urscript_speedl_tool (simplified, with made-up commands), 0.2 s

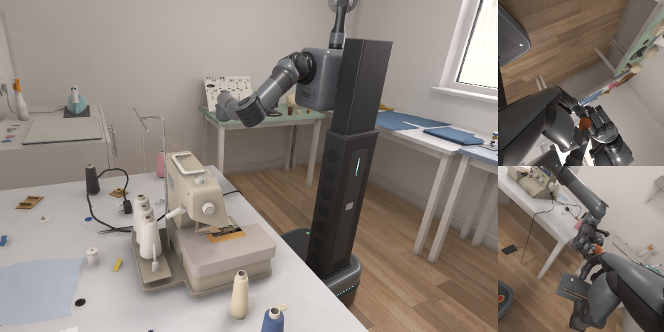R 126 362 1671, 0 100 -1, -84 0 -54, 22, tips 16 19 108, 26 72 109, 6 45 64, -14 43 57. L 54 322 1604, 58 -56 59, -46 -83 -32, 6, tips 17 -31 123, 25 -62 124, 6 -45 64, -14 -43 56. Base. Camera 1312, 2 38 92, 100 -6 0

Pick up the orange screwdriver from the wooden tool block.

right: speedl(in_tool([0.000, 0.000, 0.000, 0.00, 0.00, 0.00]), a=5)
right: rq_move(237)
right: set_thumb([0.000, 0.000, 0.000])
right: set_index([0.000, 0.000, 0.000])
right: set_middle([0.000, 0.000, 0.000])
right: set_ring([0.000, 0.000, 0.000])
left: speedl(in_tool([0.000, 0.000, 0.000, 0.00, 0.00, 0.00]), a=5)
left: rq_move(255)
left: set_thumb([0.000, 0.000, 0.000])
left: set_index([0.000, 0.000, 0.000])
left: set_middle([0.000, 0.000, 0.000])
left: set_ring([0.000, 0.000, 0.000])
set_base([-0.277, 0.008, -0.30])
